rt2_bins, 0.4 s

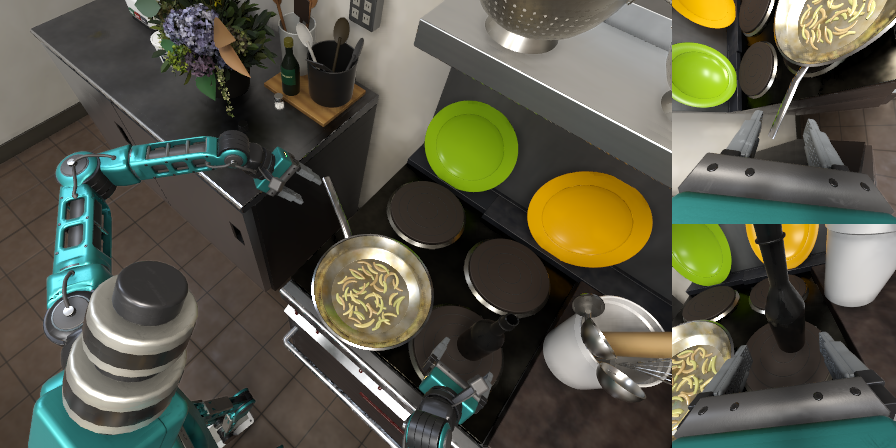R 576 -211 107, 85 16 -50, 19 -98 0, 94. L 545 303 160, 59 -39 -71, -74 8 -67, 58. Camera 235 -146 930, 34 37 -86, 79 -61 5

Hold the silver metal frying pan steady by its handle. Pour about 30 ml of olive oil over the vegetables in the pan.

0 128 128 128 128 128 128 0 165 133 101 164 119 97 98
